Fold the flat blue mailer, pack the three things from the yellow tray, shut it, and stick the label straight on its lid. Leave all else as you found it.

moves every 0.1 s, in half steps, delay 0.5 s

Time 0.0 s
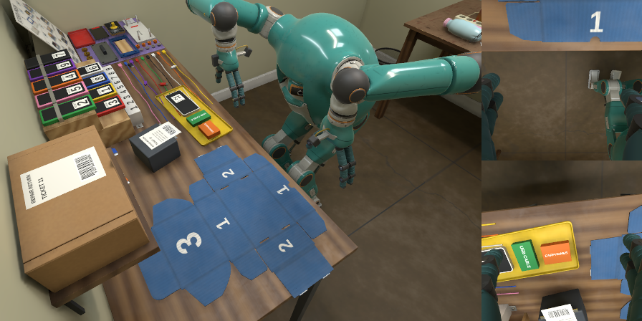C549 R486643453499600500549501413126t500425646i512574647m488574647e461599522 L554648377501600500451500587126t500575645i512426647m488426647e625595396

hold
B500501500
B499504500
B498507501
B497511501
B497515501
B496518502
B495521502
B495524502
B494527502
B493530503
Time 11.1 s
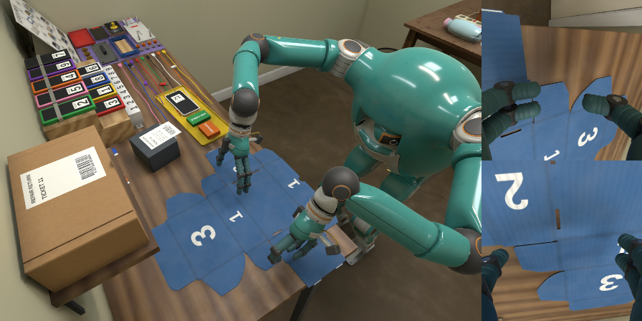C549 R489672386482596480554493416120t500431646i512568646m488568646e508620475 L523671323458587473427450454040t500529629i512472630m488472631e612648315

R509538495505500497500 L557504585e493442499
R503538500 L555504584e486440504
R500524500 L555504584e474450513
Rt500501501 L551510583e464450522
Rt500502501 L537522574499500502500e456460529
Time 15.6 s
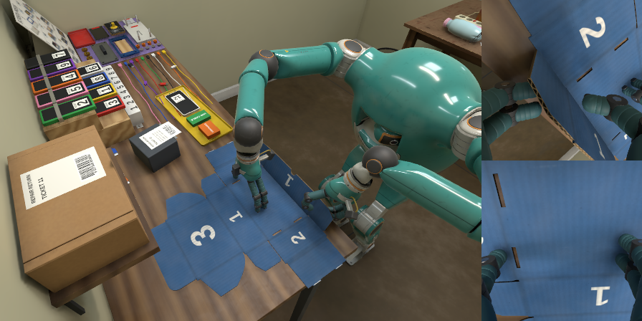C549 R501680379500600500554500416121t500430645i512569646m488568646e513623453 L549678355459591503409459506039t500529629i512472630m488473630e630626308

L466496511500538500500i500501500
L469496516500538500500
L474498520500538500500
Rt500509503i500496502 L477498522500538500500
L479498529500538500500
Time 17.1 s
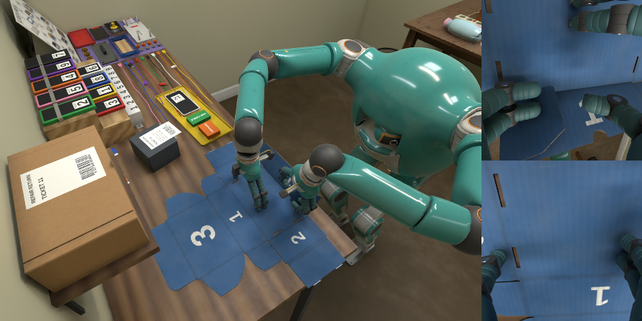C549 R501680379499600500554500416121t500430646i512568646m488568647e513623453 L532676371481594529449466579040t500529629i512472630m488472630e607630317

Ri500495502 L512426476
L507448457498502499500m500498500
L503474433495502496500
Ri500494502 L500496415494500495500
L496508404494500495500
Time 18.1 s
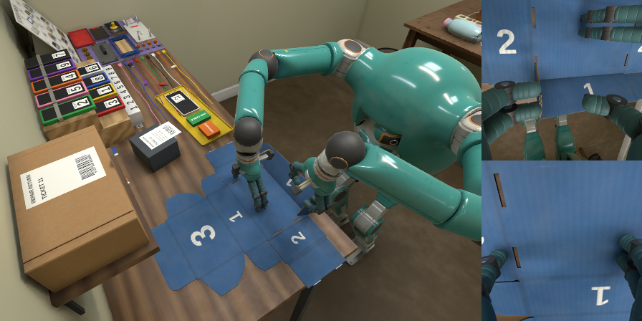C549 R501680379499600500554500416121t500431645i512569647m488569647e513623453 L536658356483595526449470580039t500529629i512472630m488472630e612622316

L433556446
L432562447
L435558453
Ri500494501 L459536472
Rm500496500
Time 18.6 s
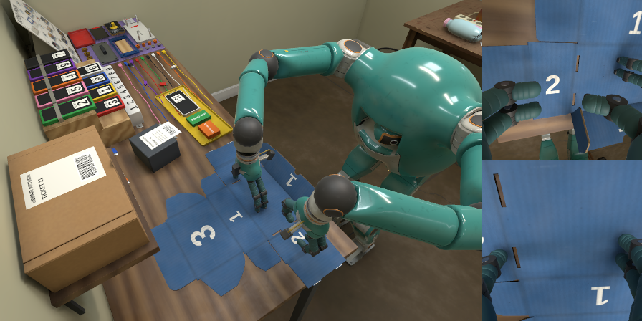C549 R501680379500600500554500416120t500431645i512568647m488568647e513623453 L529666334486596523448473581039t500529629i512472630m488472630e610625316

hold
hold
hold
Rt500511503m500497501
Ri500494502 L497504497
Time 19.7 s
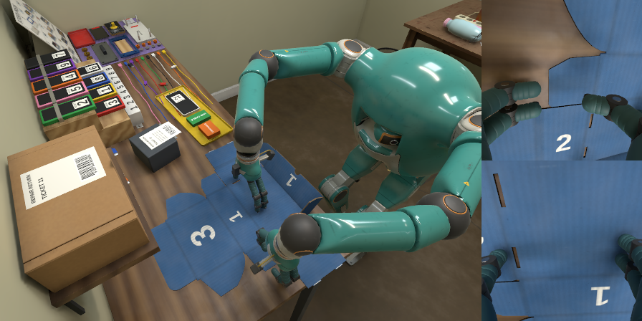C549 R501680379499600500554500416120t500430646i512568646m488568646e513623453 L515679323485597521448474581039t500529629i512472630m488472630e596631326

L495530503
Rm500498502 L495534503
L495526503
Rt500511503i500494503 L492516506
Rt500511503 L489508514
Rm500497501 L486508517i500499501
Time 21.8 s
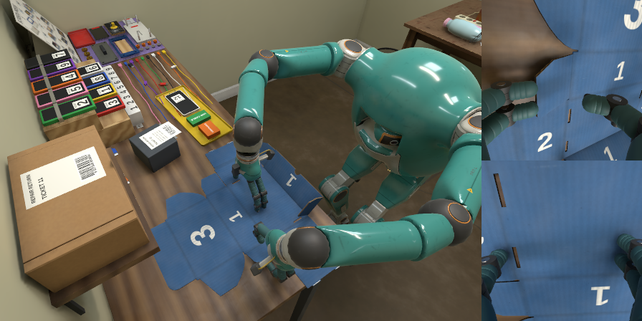C549 R501680379500600500554500416119t500431645i512567647m488567647e513623453 L511674328475589538452454575042t500529629i512470631m488470630e597633324

Rt500510503 L464546553i500494504m500494504
L471536538i500495501m500495502
Rt500509502 L479538529m500495502
Rt500509502 L482540522m500496501
Rm500500501 L488526511m500497501
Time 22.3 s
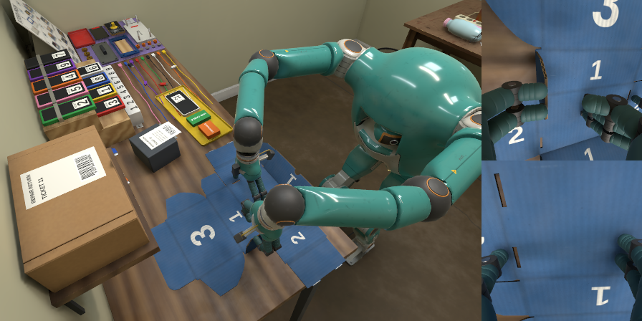C549 R501680379499600500554500416119t500432646i512568646m488567646e513623453 L504669340481594529450465579032t500529629i512480628m488480627e587627335

Rt500508502i500497501 L496508502t500498500m500501500
L505486484495500496500t500496499i500502499m500504498
Rm500500499 L514470467486500491500t500493499i500504499m500506498
Ri500498501 L517468457483500489500t500492497i500506498m500507497
Rt500507502 L522480451482500488500t500494498
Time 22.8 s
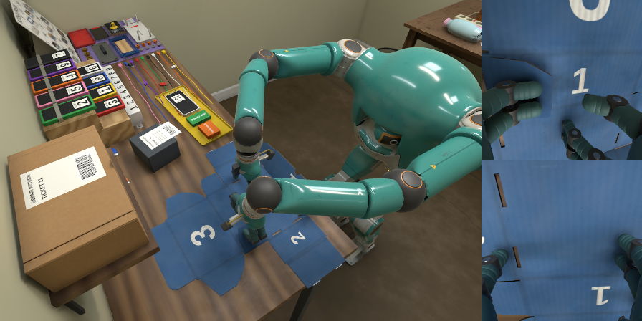C549 R501680379499600500554500416119t500432646i512568647m488567647e513623453 L497680351482594529449466579039t500529629i512473630m488473632e581632342

L523494449480500486500t500495498i500505499m500505498
L521504455480500486500t500497500m500503500
L511506470483500489500t500496500i500504500m500503500
Rt500506502i500499501 L505508484486500491500t500502503i500501502m500500502
L502508488488500493500t500499502i500502502m500503502
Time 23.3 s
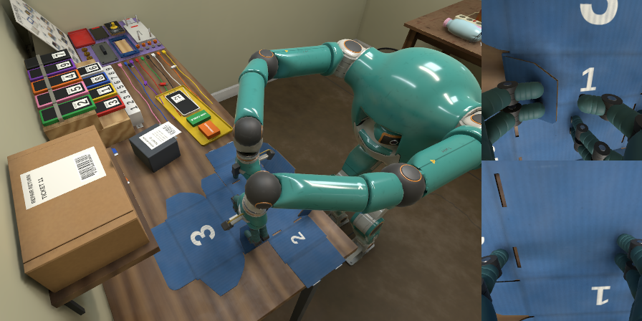C549 R501680379499600500554500416118t500432646i512567647m488567647e513623453 L500675345486597521448475581029t500523628i512476629m488477630e581628344

L500506490489500494500t500498502i500503502
L499504494494500495500i500504501m500504501
R500526500t500506502i500500501 Lt500496500i500505500m500505500
Lt500497500i500505500m500505500
Rt500505501 Lt500497500i500505500m500505500
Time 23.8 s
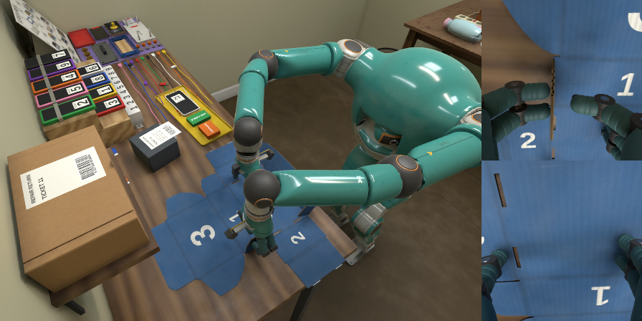C549 R501680379500600500554500416119t500431646i512567647m488567646e513623453 L505675336497600505446494584019t500517627i512481629m488482629e579626347

Rt500505502i500501500 Lt500497500i500505500m500505500
Lt500497500i500505500m500505500
Lt500497500i500505500m500505500
Rt500504501i500502499 Lt500496500i500505500m500505500
Lt500496500i500504500m500501500
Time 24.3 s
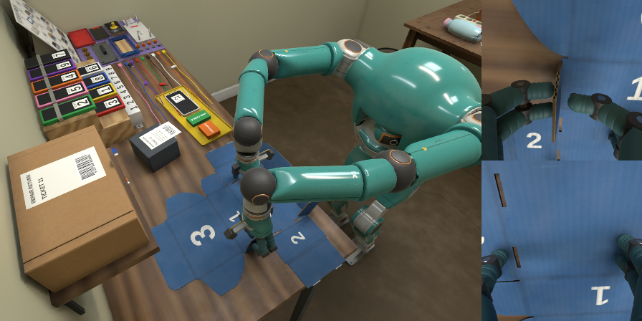C549 R501680379500600500554500416119t500431646i512567647m488567646e513623453 L505675334500600500446500584011t500514629i512486631m488487631e577625350

Lt500498498i500502498m500502498
L498502499499500502500t500495496i500504497m500505497
R500526500497500503500t500503501i500502499 L502496501496500505500t500493494i500506495m500507495
R500524500495500506500i500503499 L509490505492500509500
R500524500494498508500 L515484510491500514500t500492495i500507496m500508496
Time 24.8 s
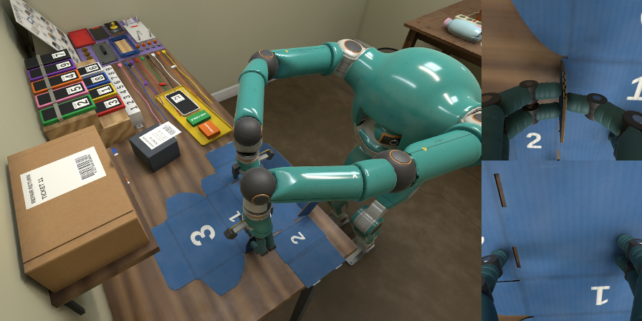C549 R501680379500600500554500416119t500431646i512567647m488567646e513623453 L505675334500600500446500584001t500510630i512493631m488493631e577625350

R500524500493498512500i500503500 L521482512492500516500
R499524502491500514500 L526482519489500520500m500507496
R499524502490500515500i500503500 L531486522488500521500
R497524500490500515500t500503501 L531490525488502521500
R497522500490500515500i500500501 L531496525488502521500
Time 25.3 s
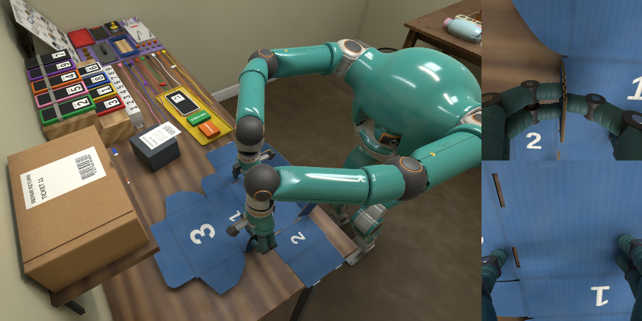C549 R501680379497600499554500416119t500431646i512567646m488567646e513622454 L506675335496600497446501584000t500509629i512493630m488494630e582625343

R496522502490500515500i500497502 L531500525488502521500
L531508525488502521500
R496520502497502503500i500492503 L530516527486502520500
Rt500505501i500491503 L528526526488502518500e528500482
Rt500506502i500489504 L525534523488502518500
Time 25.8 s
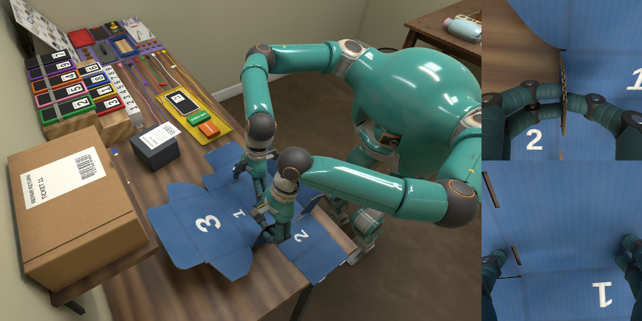C549 R501680378485598491554500416123t500430645i512572645m488567646e511621459 L513672339478597485445500584000t500510630i512493631m488494631e597622326

Ri500488504 L517532517493502512500
Rt500507502i500487504
Ri500485504
Rt500508502i500484504
Ri500483505 Lt500491495i500510496m500508496
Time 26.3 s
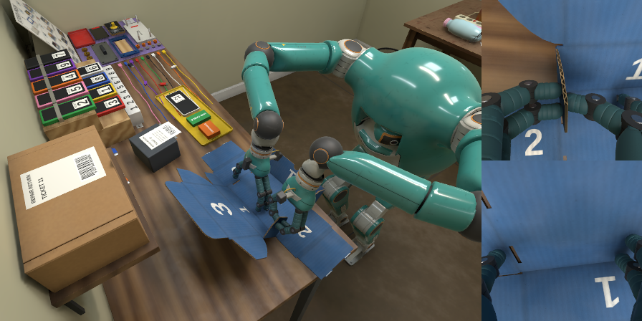C549 R501680378478597486554500416125t500429645i512575645m488567646e510621462 L521672344459587473445500584000t500509629i512492630m488494630e607620319

Rt500509503i500482505 L496524502t500486491i500514493m500512493
Rt500507503i500484505m500504500 L496530502t500485489i500516491m500513492
R497498510t500504503i500486506m500506500 L496534502
R501470521t500506503i500484506m500503500 L494540501i500516492m500514492
R496454533498504496500t500492498i500497503m500509498 L494540501
R492452542495510493500t500480490i500521491m500515492
R485460553494516488500t500471483i500534483m500524486e494480562
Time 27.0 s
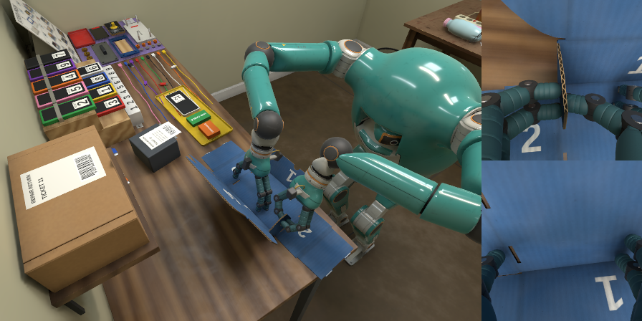C549 R501680378478597486554500416125t500428645i512574645m488567646e510621462 L523674346453583470445499584000t500509628i512492630m488494630e609621317

R480468559493520484500t500472480i500535479m500524484e494484567 L498522496
R477474564492522481500t500482486i500524485
R478476565491522480500i500513491
R478474565491522480500
R478476565492522481500
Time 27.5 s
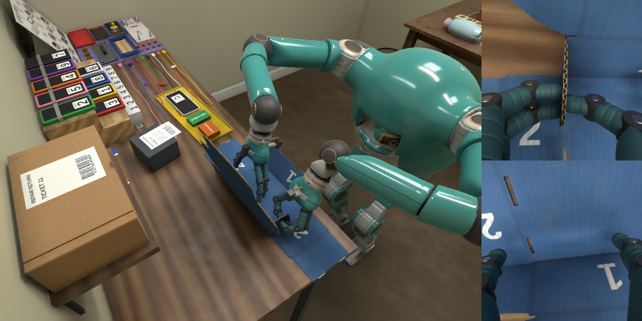C549 R501672385481597485551497414126t500425645i512567649m488578644e509617469 L523676346453583471446499584000t500509628i512493629m488494630e609622317

R478476565492524481500
R478478562492524478500
R479484555491524477500
R480490543489524478500
R483496533492522481500
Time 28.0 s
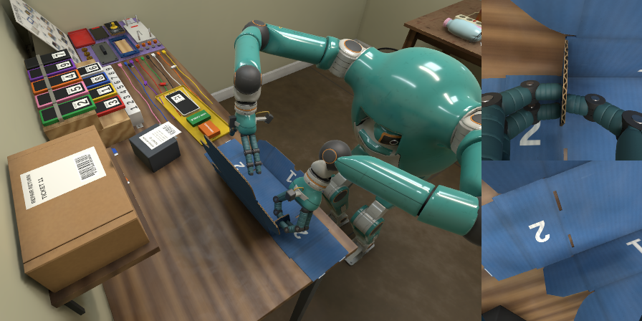C549 R496664402494598479531482407126t500398626i512602629m488601630e508615489 L523676346453583471446499584000t500509628i512494629m488494630e609622317

R485498524494520482500e510496529
R488502521493520484500e508498525
R488502521493520484500
R487504523491520482500
R488504521492520481500
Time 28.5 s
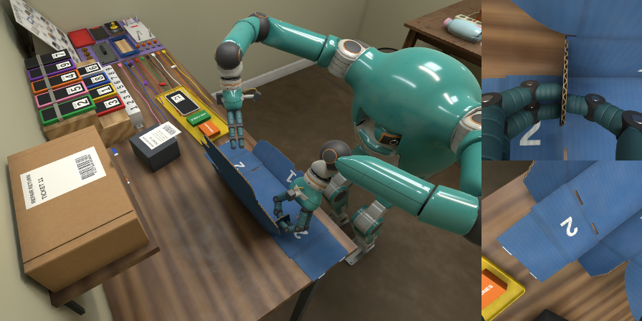C549 R491658418507595471506470405126t500398626i512602629m488601630e511616505 L523676346453583471446499584000t500509628i512494629m488494630e609622317

R485504521492522481500
R486504520492522481500
R488504521491522482500
R489506517491520482500
R491508514491520482500
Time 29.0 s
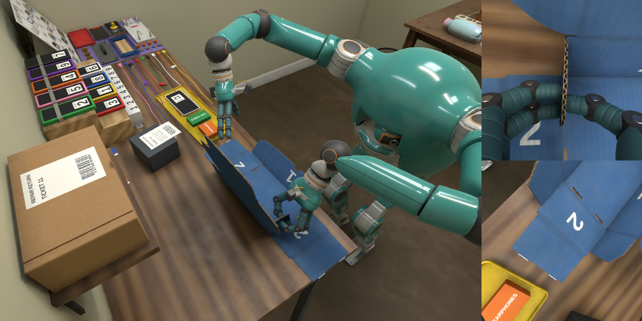C549 R489658424515592463485465408126t500398626i512602629m488601630e513617513 L523676346453583471446499584000t500509628i512493629m488494630e609622317

R493508512493520484500
R495510509493520484500
R496512505492522481500
R500518497491522480500
R503522490489524478500
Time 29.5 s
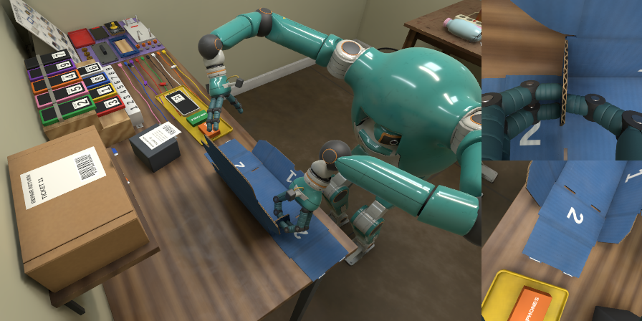C549 R486658430522584451458462417126t500398626i512602629m488601630e516619520 L523676346453583471446499584000t500509628i512494629m488494630e609622317

R507526482491524480500
R512526476491522480500
R513528472491522480500
R513530472492522481500
R513528472491522482500
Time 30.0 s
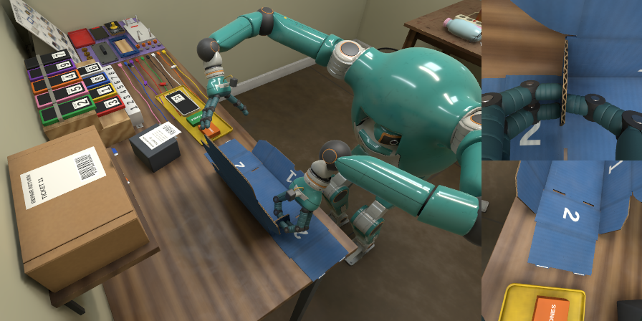C549 R485661432524576439437465431126t500398626i512602629m488601630e518620525 L523676346453583471446499584000t500509628i512494629m488494630e609622317

R513526472491522482500
R510528472493520484500
R510528469493518484500
R509534454491520482500e487514481
R506542438491522482500
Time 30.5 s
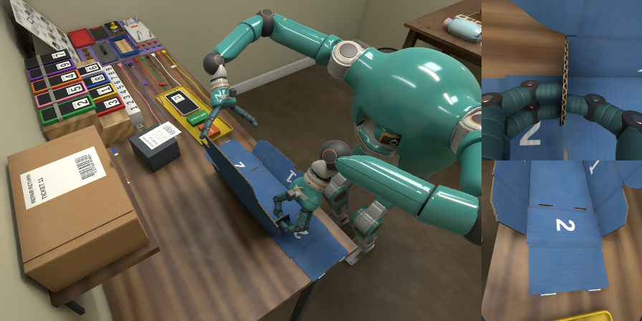C549 R488668425524566428418474449126t500398626i512602629m488601630e519623527 L523676346453583471446499584000t500509628i512494629m488494630e609622317

R504532451494514488500
R501514480497506495500
R498502496
hold
hold
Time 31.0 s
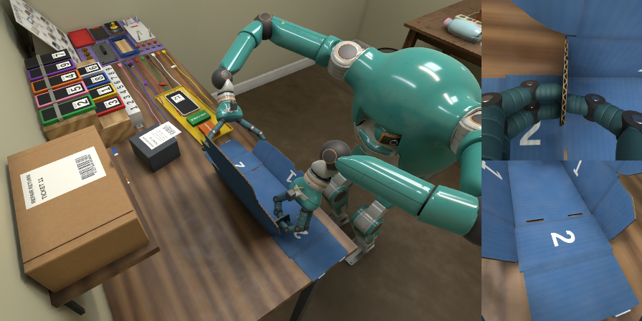C549 R492675416519556419406485468126t500398626i512602629m488601630e518626526 L523676346453583471446499584000t500509628i512493629m488494630e609622317

hold
R497502497
R495504496
hold
hold
hold
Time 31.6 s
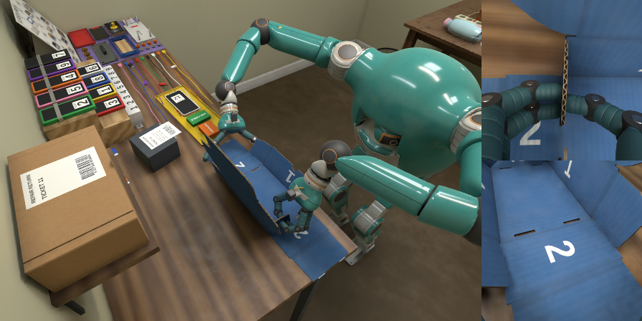C549 R492679410516552416404489475126t500398626i512602629m488601630e516629523 L523676346453583471446499584000t500509628i512493629m488494630e609622317

R482490503504498501500 L498524496
R466478503509496502500 L498526496
R462476492509500502500t500501499
R465480479509504502500 L497526495
R467482468512508502500
R470484460515512504500
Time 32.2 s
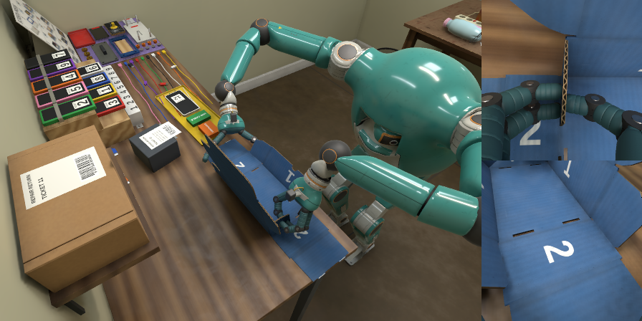C549 R492679409516552416404489475126t500398626i512602629m488601630e516629523 L523676346453583471446499584000t500509628i512494629m488494630e609622317

R484486453518516510500t500497498
R501486452520522514500
R528490456520528514500t500496497
R549498465520530511500
R562510478512526507500e506450477
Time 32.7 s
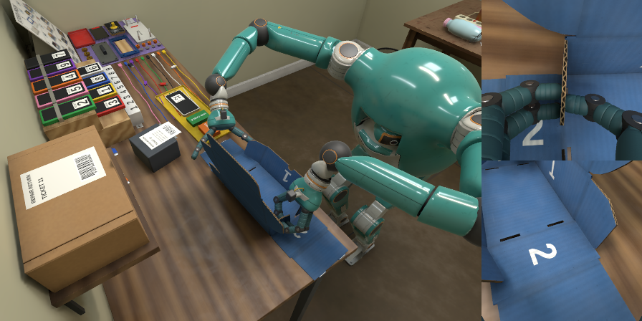C549 R484674408515559420404489474126t500400627i512602629m488601630e513627517 L523677346453583471446499584000t500509627i512493629m488494630e609623317

R561518495507520504500t500496497
R537514502504510501500t500498498
R509508502t500499499
R489504507495490493500
R475502515489480488500
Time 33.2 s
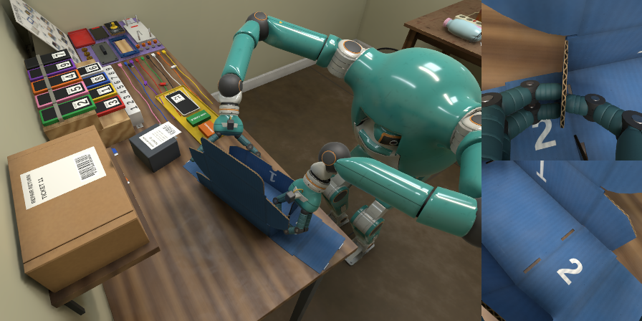C549 R486671396491573432402482493126t500399626i512602629m488601630e512616507 L523678346453583471446499584000t500509628i512493629m488494631e609623317

R465502521484476487500
R468500518484474487500
R472502516486472489500
R477502515484472487500
R486506514484474487500
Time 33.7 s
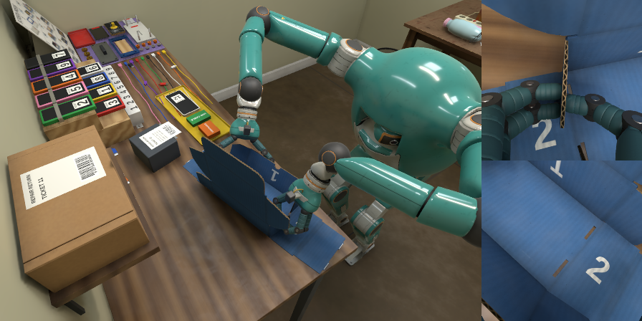C549 R494673396487574435402481498126t500399626i512602629m488601630e512612506 L523678346453583471446499584000t500509628i512494629m488494631e609623317

R494508513484474487500
R507510511484472487500
R517512511484472487500
R524514509484472487500e495552493
R526516509486472486500e494556488
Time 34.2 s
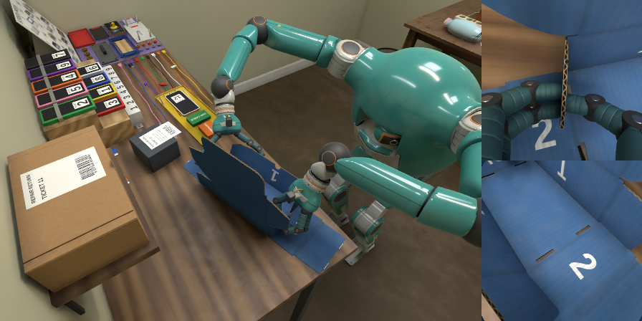C549 R487673401513565425403492476126t500398626i512602629m488601630e511623512 L523678346453583471446499584000t500509628i512493629m488494631e609623317

R528518510486472486500e497554487
R528514510486476489500e497548487
R529510516e506532512
R531500522e514512537
R534496522503504500500e516500544
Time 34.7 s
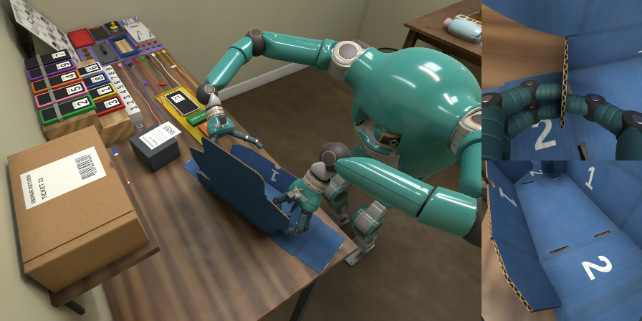C549 R491675404540550423412498453126t500398626i512602629m488601630e510635510 L523678346453583471446499584000t500509628i512493629m488494631e609623317

R537498518504506501500e517494545
R545498508506504505500e513494534
R551496500509502508500e509492523 Lt500485490i500513494m500515490
R551494482512502507500e502488507
R549494465514500509500
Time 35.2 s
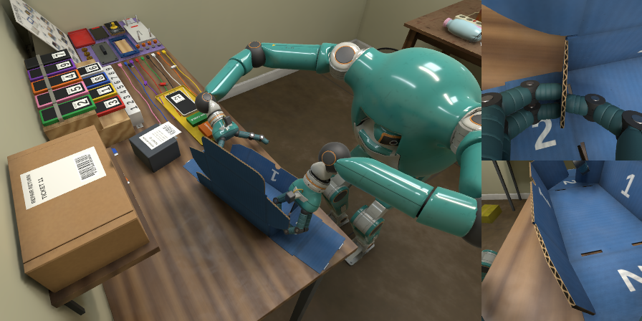C549 R499678408555540427420499440126t500398626i512602629m488601630e511645512 L523678346453583471446499584000t500509628i512493629m488494631e609623317

R539494449514498509500
R525498441512500507500
R508500437509500508500
R498500442506500505500
R496500463
